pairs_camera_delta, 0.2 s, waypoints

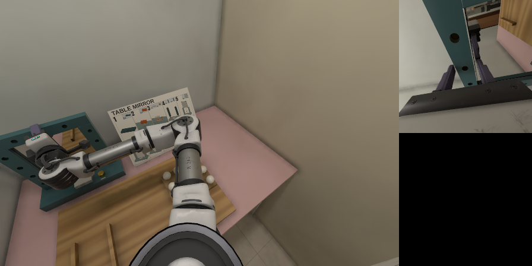R -537 4 502, -74 -47 48, 0 71 70, 52. Base. Head -12 44. Camera 663, 0 -71 -70

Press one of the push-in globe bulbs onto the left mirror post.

position x=+15 y=+10 z=-11 | base forward=+0 left=+0 turn_left=+0.0
